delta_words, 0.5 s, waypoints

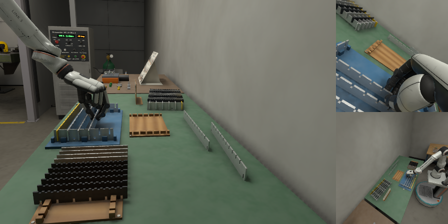R -290 291 988, 9 100 3, 98 -10 15, 2, tips 21 54 176, 34 77 178, 9 77 178, -14 61 79, -31 59 72. Base. Camera 344, 1 26 96, 100 -2 0

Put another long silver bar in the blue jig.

R down 1 tipaway 0 open 8t500496500i500504500m500504500r500500500l501500500 B500500500
